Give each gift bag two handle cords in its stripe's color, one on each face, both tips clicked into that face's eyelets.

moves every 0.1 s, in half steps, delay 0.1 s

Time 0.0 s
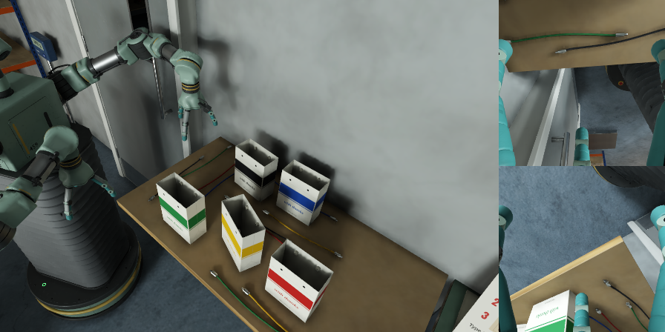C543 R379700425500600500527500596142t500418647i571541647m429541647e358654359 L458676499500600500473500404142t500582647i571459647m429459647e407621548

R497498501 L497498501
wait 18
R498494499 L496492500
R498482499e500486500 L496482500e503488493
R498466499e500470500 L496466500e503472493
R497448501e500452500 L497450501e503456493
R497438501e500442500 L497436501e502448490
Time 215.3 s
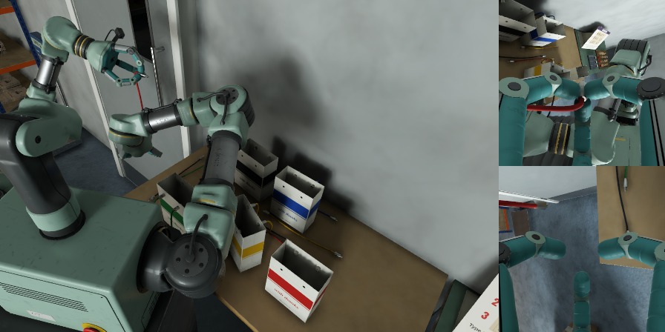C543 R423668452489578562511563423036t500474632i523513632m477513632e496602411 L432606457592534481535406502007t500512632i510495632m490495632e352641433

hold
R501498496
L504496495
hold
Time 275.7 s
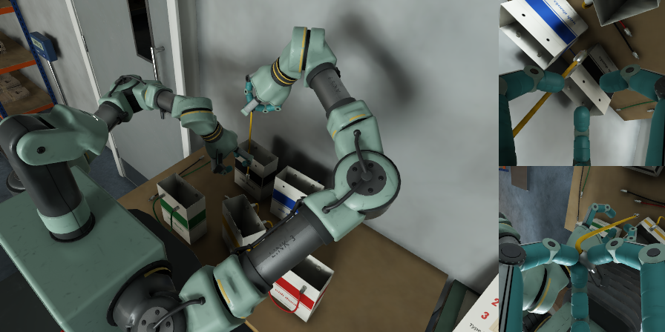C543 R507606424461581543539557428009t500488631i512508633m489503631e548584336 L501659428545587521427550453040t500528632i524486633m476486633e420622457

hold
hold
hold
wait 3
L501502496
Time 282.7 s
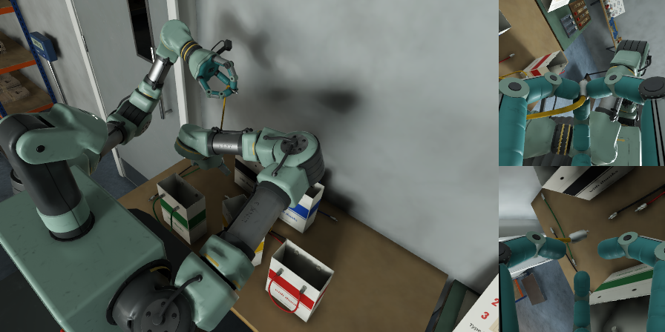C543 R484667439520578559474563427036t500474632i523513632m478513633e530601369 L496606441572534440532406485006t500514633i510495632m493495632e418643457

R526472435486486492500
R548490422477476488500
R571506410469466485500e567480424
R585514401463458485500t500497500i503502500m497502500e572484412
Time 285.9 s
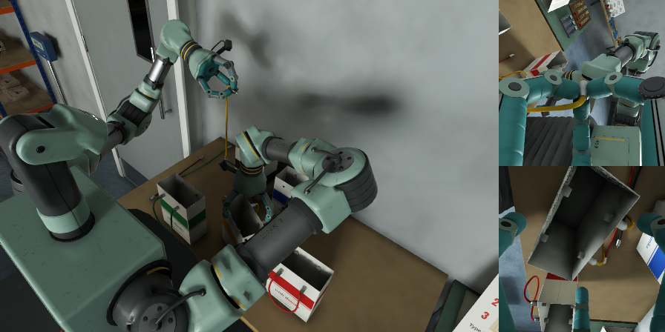C543 R509679403500600500589500545121t500431647i559534646m441534647e546594348 L496606441572534440532406485006t500514633i510495632m493495632e417643457

R501580498t500506500i495497500m504498500e503548525
R500584496i495497500m504498500e503552525
R499572497i495497500m504498500
R499552497i495497500m504497500
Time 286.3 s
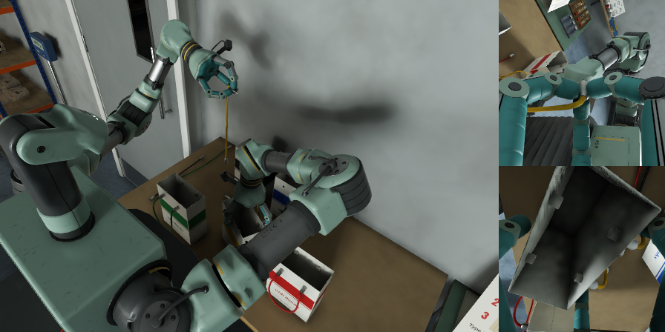C543 R510692403500600500589500545112t500436647i555532646m444532647e547601352 L496606441572534440532406485006t500514633i510495632m493495632e417643457

R499528497t500502500i495497500m504497500
Rt500503500i495497500m504497500
Rt500504500i495497500m504498500
Rt500504500i495497500m504498500
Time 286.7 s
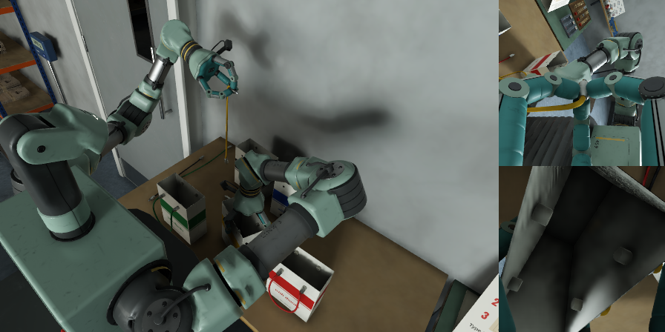C543 R510699403500600500589500545103t500438647i550529646m449529647e547606354 L496606441572534440532406485006t500514633i510495632m493495632e417643457

Rt500499500i500499500m504498500
R501498498m504497500
Ri501500500m504497500
Rm504497500
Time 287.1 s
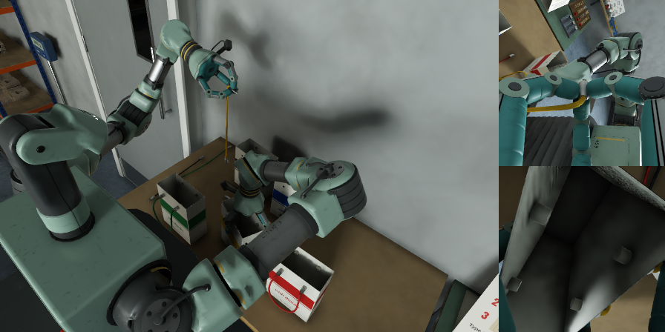C543 R510699403500600500589500545098t500438647i547527646m453528647e547606354 L496606441572534440532406485006t500514633i510495632m493495632e417643457

Rm504497500
Rm504497500
Rt500506500i497498500m502498500
Rt500511500i491495500m506496500
R499496497t500514500i486492500m511493499
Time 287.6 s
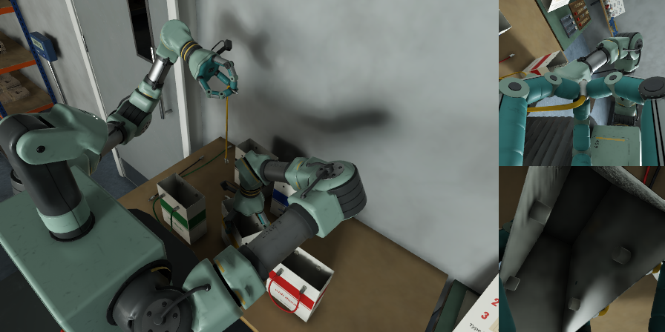C543 R510699403500600500589500545095t500438647i547527646m456526647e547606354 L496606441572534440532406485006t500514633i510495632m493495632e417643457

R499492497t500514500i487492499m513491498
R500476496t500516499i489491498m513489497
R500454496i494491498m508490498
R500422496t500514499i497492499m506490499
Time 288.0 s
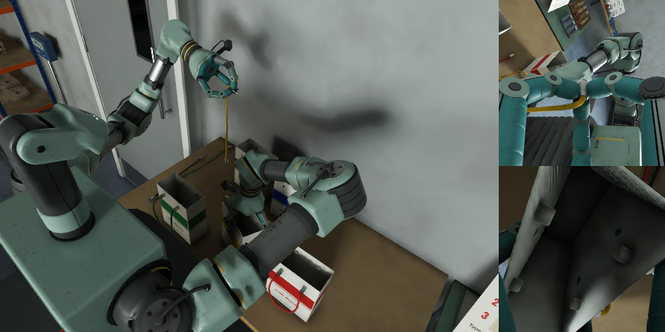C543 R510698403500600500589500545081t500443647i537524646m464524646e547606354 L496606441572534440532406485006t500514633i510495632m493495632e417643457

R499394497
R500370500503504499500m504490499
R504356501503508499500
R511350511509522499500
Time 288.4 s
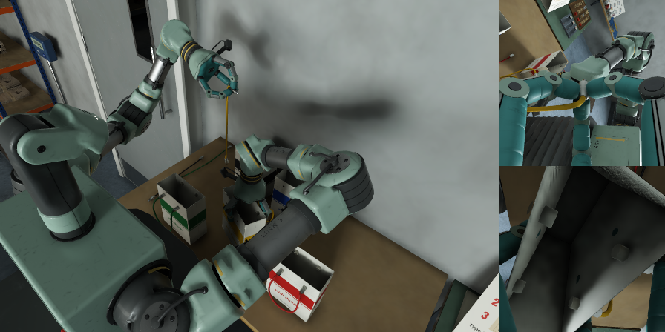C543 R510683403500600500590500544077t500445646i537522646m465522646e546596349 L496606441572534440532406485006t500514633i510495632m493495632e417643457

R519348518513534499500
R529348531522552498500
R534348538526564500500
R539348544531572504500
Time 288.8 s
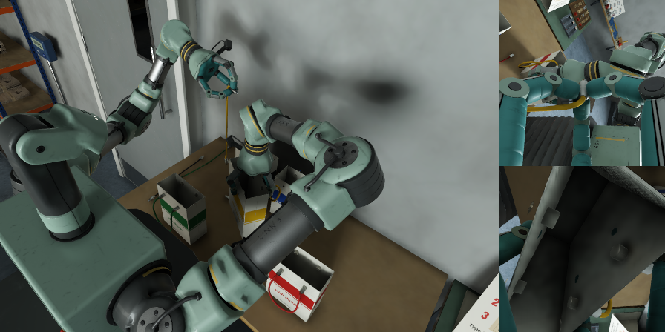C543 R513657407501600507596496528075t500446646i537521646m465521646e544582341 L496606441572534440532406485006t500514633i510495632m493495632e417643457

R540352544532574506500
R540368544533572509500e479458472
R540390544534572512500t500511499m504492498
R539422544535570514500
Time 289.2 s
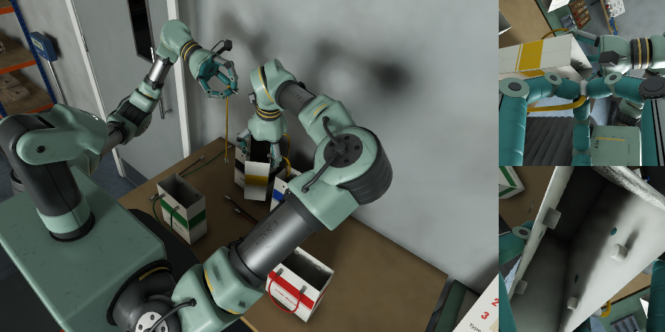C543 R520632415505597524599499484075t500447646i536521646m464520646e540573334 L496606441572534440532406485006t500514633i510495632m493495632e417643457

R536450545535566516500
R523470544530556516500
R507476546524544514500
R483470543515528510500
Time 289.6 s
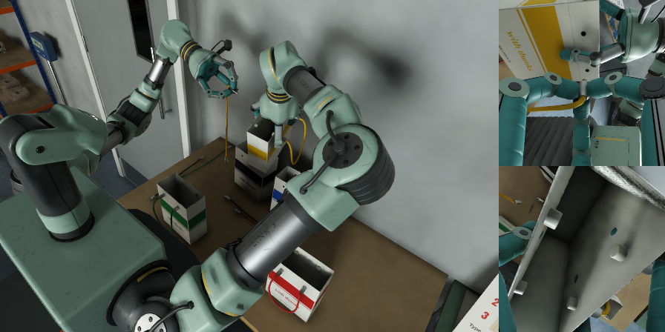C543 R526621424510591540584514448074t500448646i536521646m464520646e540571332 L496606441572534440532406485006t500514633i510495632m493495632e418643457

R467464540509514506500
R459464533504506501500
R464470524
R477480514
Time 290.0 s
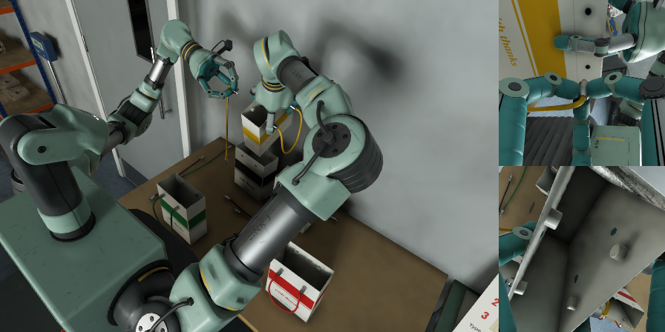C543 R522616432511589545576522439074t500448646i536521646m464520646e535569337 L496606441572534440532406485006t500514633i510495632m493495632e418643457

R490488504
hold
Rt500511500i499495500m504492499
hold
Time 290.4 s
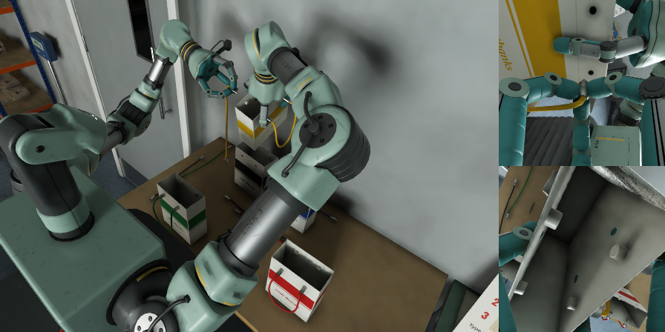C543 R519614434511589545576522438074t500448646i536521646m464520646e533568340 L496606441572534440532406485006t500514633i510495632m493495632e418643457

hold
Rt500509499i499495499
hold
hold
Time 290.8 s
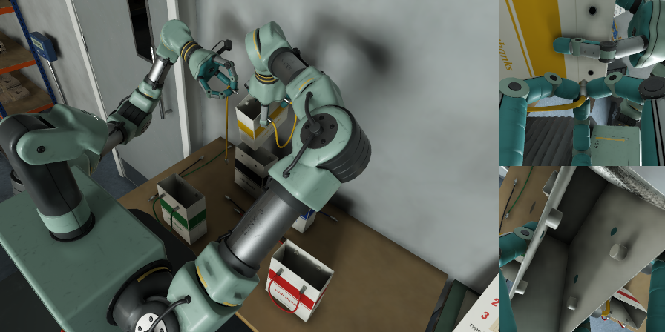C543 R519614434511588545576522439074t500448647i536520646m464520646e533568340 L496606441572534440532406485006t500514633i510495632m493495632e418643457

L501498492
L503498488
L508498480499498497500
L510500474498498495500
L511500472496498494500
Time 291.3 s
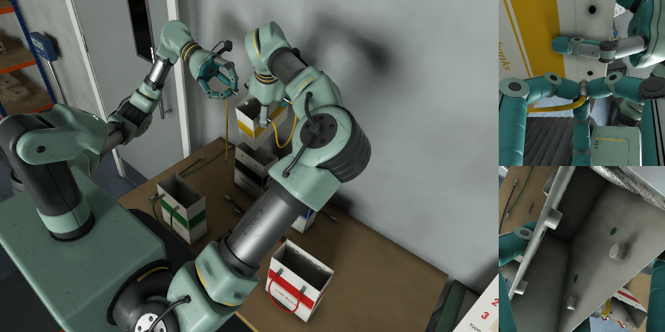C543 R519614434511589545576522439074t500448646i537520646m464520646e533568340 L496606440572534440532406485006t500514633i510495632m493495632e418644456

L510500474
L510498480497498497500
L508498486
L506500490
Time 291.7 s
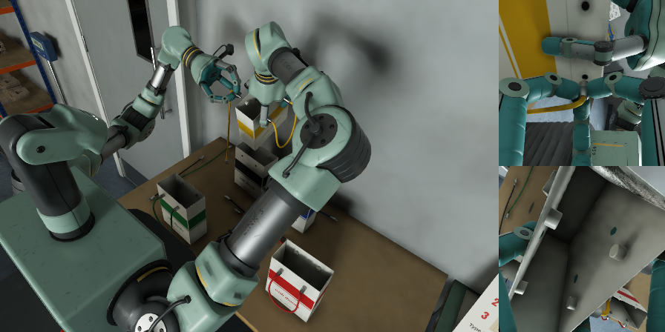C543 R519614434511589545576522439074t500448646i537520646m464520646e533568340 L498607436574530440529405488006t500514633i510495632m493495632e420647455

L506500490
L506500491
hold
Rt499511500i500496500m505493499 L502498494
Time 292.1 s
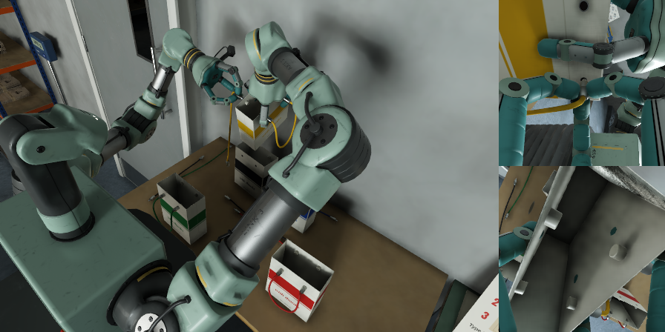C543 R519614434511589545576522439074t500448646i537520646m464520646e533568340 L500607435574530440529405488006t500514633i510495632m493495632e421648455

hold
Lt500482486i477513478m523514477
Rt500508499i493497498m507496498
hold
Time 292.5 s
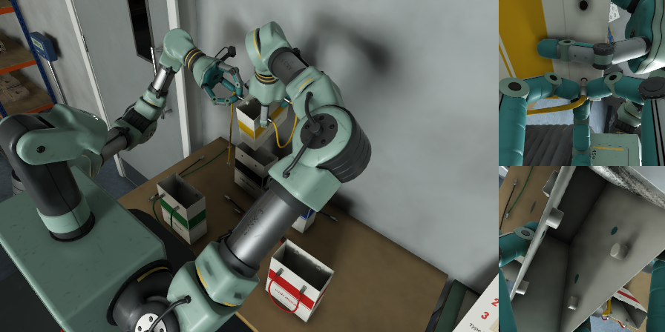C543 R520614434511589545576522439074t500449647i537521646m465520646e533568340 L500607435574530440529405488006t500514633i510495632m493495632e421648455

hold
Rt500513499i491492499m509491497
R498498495502502501500 L502498494
L506500490
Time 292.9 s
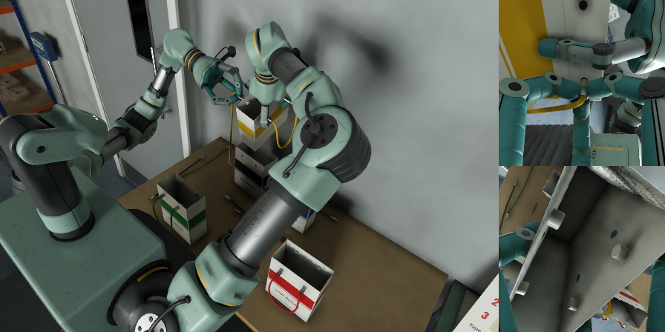C543 R520614434511589545576522439071t500449647i534522645m467521645e533568340 L500607435574530440529405488006t500514633i510495632m493495632e421648455

R499498493501506503500i493491498m507491497 L512502486
R499498493500508504500 L516502483
R499498491502510505500 L518502481
R497498492502510505500t500512498i493490498m505490498 L519504480
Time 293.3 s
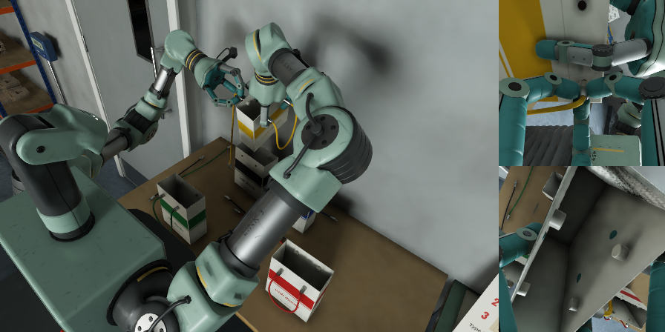C543 R520614434511588545574523437069t500451647i533522646m469522645e533568339 L501607434575530440528405488006t500514633i510495632m493495632e422649454

R495498491502508505500 L522504478
R494498493500508504500 L521504480
R493496495501506503500m504487498 L520504482
R490496498 L517504483
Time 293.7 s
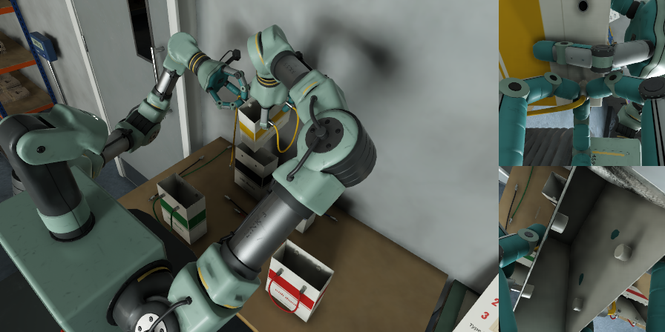C543 R520615433511588546570526433069t500453646i535523646m470524645e534569338 L504608432575530440528405488006t500514633i510494632m493495632e424649453

Rt500511499i491490498m503485498
R487494499500502500500
Rm502483498
hold
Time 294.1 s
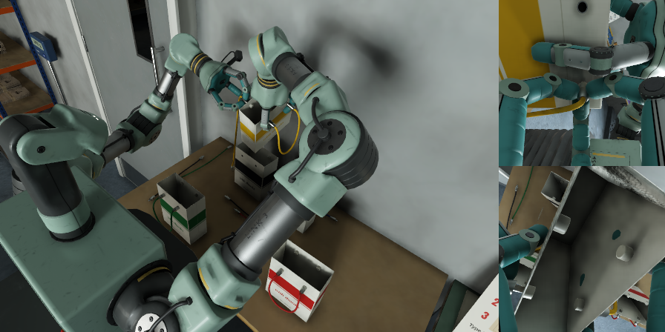C543 R521615432511588546569527433069t500454646i535524646m470525645e535569337 L505608431575530440528405488007t500513632i509494632m493494633e425649453

hold
hold
Lt500483488m523515475
hold
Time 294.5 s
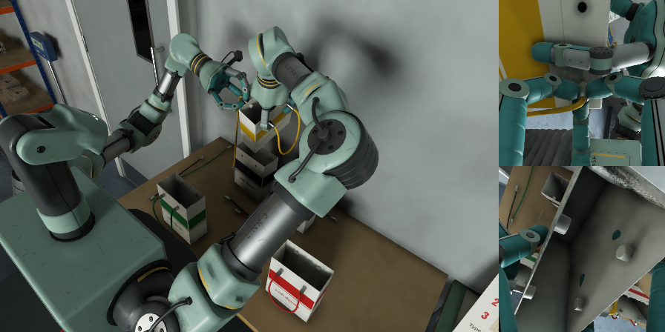C543 R521615432510588546569527433069t500454646i535524646m469525645e535569337 L505608431575530440528405488007t500513632i509494632m493494633e425649453

hold
hold
L512504487
L514504486
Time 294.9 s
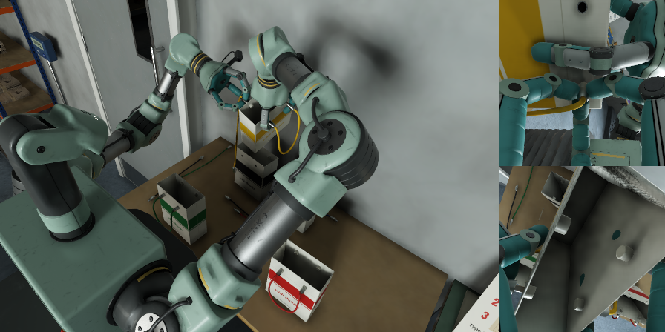C543 R521615432510588546569527433069t500455646i535524646m469525645e535569337 L505608431575530440528405488007t500513632i509494632m493494633e425649453

L515504484
Rt500507499i490490498m507488497 L516504483
L515504484
hold
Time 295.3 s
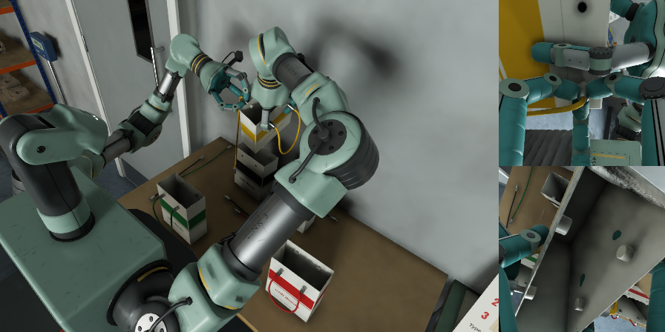C543 R521615432510588546569527433069t500455646i535525646m470526645e535569337 L505608431575530440528405488007t500513632i509494632m493494633e425650453

R486492503 L511504489
L507502492e513502494
R486492503499500497500 L499500497e508502497
R486492503t500507499 L490498503
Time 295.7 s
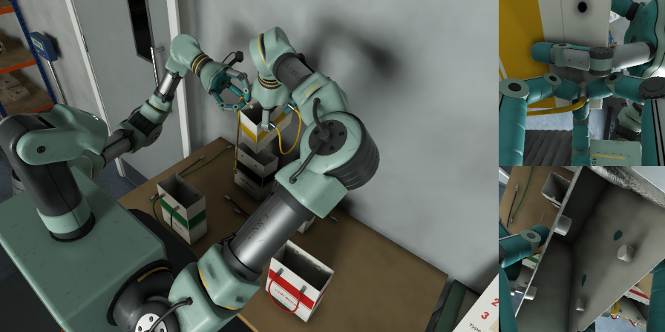C543 R521615432510588546569527433070t500455646i535525646m470528645e535569337 L505608431575530440528405488007t500513632i509494632m493494633e425650453

R488492504499498497500 L484496509
R490492503499498497500 L480492513
R496492500499498497500t500509499i492491498m507489497 L482492512
Rm508492498 L486492509t500482487m523514476
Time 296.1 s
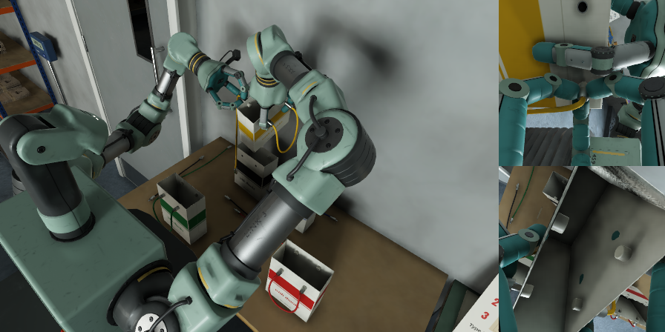C543 R520615433510588546571526434069t500453646i533523646m469524645e534569338 L503608432574530440528405488006t500513632i509494632m493495633e424649453

R501496496501500498500
Ri496493499m507496499 L494496500
hold
hold
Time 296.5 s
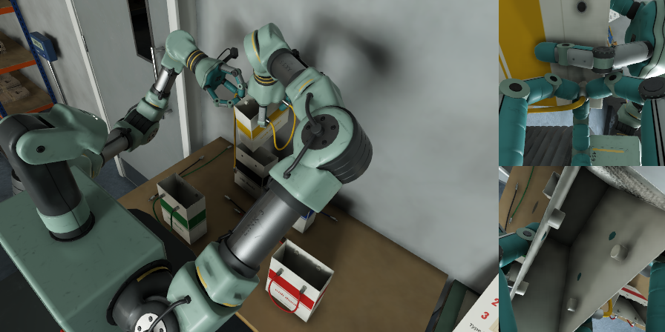C543 R519614434511588546571525434067t500451647i532522645m471521644e533568339 L502607434574530440528405488006t500513632i509494633m493495633e423649454

hold
hold
Ri497492499m505496499 Lt500490494i487508490m513508489
Lt500500499i499500500m501500500
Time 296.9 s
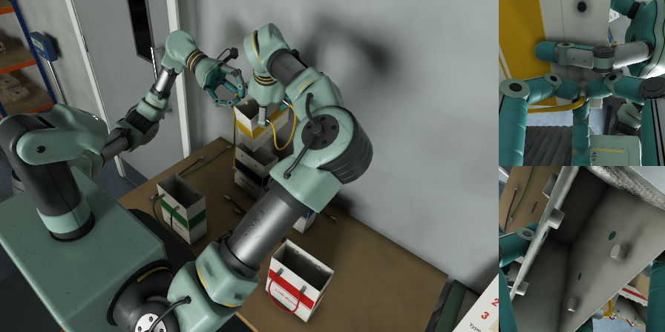C543 R519614433512588546571524434067t500450647i532521646m471522644e533568339 L501608434574530440528405488006t500513632i509494633m493495633e423649454

Lt500502500i501499500m499499500
L496496499t500503500i503499500m497499500
Lt500503499i503499499m497498499
Lt500507499i508496499m490495499
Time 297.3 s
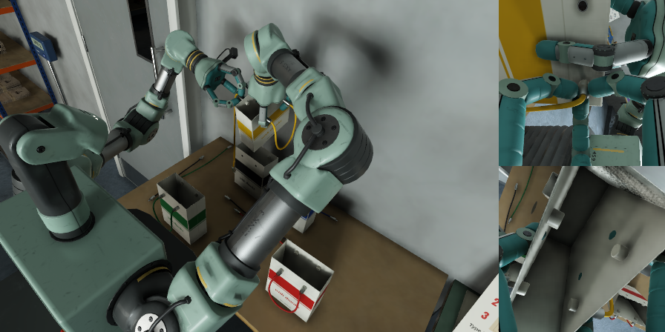C543 R519614433512588546571524434067t500451647i533521646m472522644e533568339 L501607434574530440528405488010t500516633i510493633m492494634e422649454

Lt500515500i514493499m484492499
Ri497491499m504496499 Lt500514502i515492500m484492500
Lm489494500
Lt500503500
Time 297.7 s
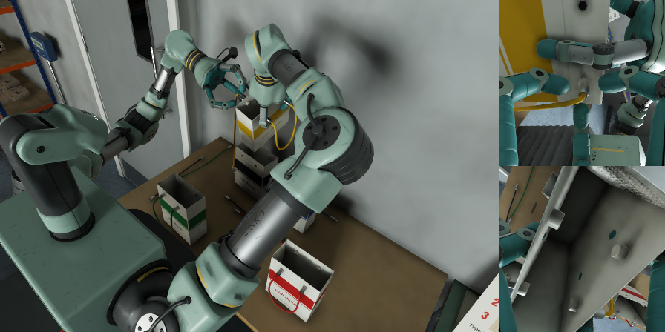C543 R519614433511588546571525435067t500451647i533521646m472522644e533568339 L501607434574530440529405488038t500529633i522487632m478487633e422649454

Li502499500
Lm499500500
hold
hold
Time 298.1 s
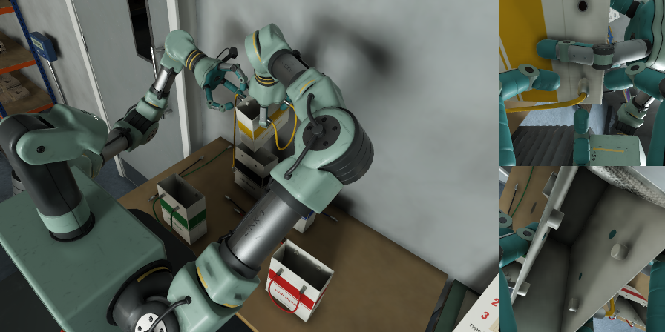C543 R519614433511588546572525435067t500451647i533521646m472522644e533568339 L501607434574530440529405488048t500532633i527484633m473484633e422649454

hold
Ri497490499m503495499 L496496499
L489496506
L476494516501500503500
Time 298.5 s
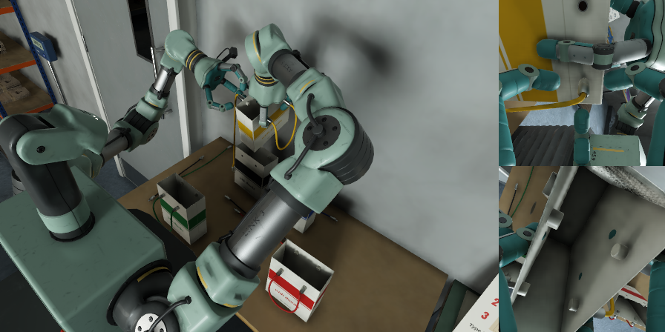C543 R519614433511588546571525435067t500451647i534520646m472522644e533568339 L501607434574530440529405488048t500532633i527484633m472484633e422649454

L467504523498496510500
R499496497500498500500 L462522526495492524500
R498496499499496497500 L461552523491484539500
R499494502499492497500 L462580519487474555500e452502511
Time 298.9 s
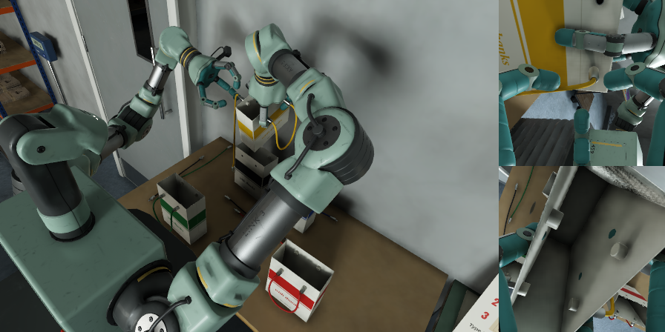C543 R519614433511588546572525435067t500451647i534520646m472522644e533568339 L495610439573535442536407491048t500532633i527484633m472484633e418647456

R499494502500492496500 L466604514484466567500e454510507
R500494500499492497500 L470618510484458571500e457514504
L480624503486452572500e464512503
L487628495489446571500e477518499
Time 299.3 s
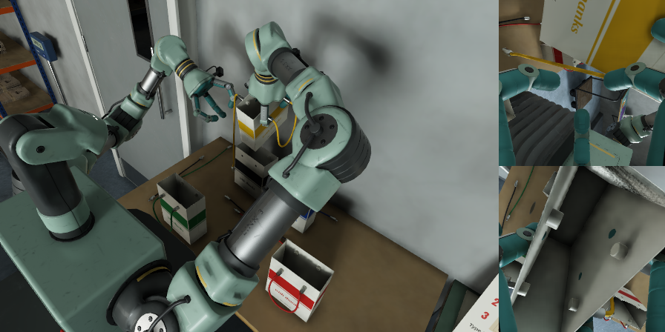C543 R519614434511588545575522438067t500451647i534520646m472522644e533569339 L490628442567557452568428510048t500532633i527484633m472484633e409649457

R500498496501498498500m502495500 L496630488490444567500i499501500
L502628484492442562500t500495499i493505497m507504497
L506614481496444552500t500497500i497502500m502501500
L506594481499452540500t500496498i494503497m506503497
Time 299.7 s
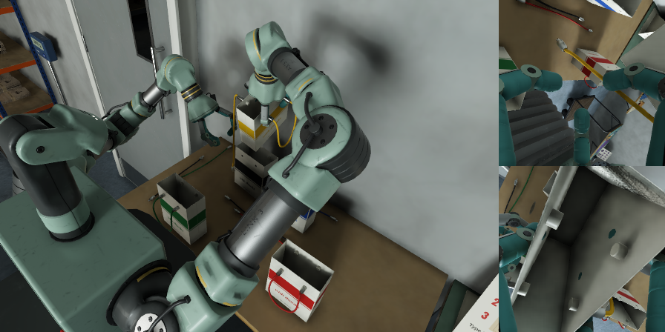C543 R519614434511588545576522439067t500451647i534520646m472522645e533569340 L488652441553579469583460540042t500530632i524486631m475486632e406652457

L503564486500466526500t500487494i485508492m515509492
L502536490500480515500t500499500i501499501m500500501
L500514496t500503502
hold
